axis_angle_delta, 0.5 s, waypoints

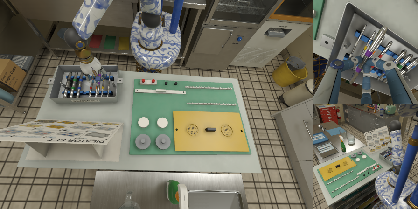R 388 -267 98, -1 0 -100, 7 -100 0, 7, tips 0 -19 146, 8 5 143, -4 5 145. Base. Camera 811 1 732, -42 7 -91, -2 100 8

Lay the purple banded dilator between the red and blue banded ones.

position: -0.2 -9.0 -3.3; rotation: -0.17 -0.68 0.71 0.8; gripper: 0.0; thumb: 0.0 1.2 -0.5; index: -0.9 -0.6 -0.6; middle: 1.2 -1.0 -0.9
base: 0.0 0.0 0.0
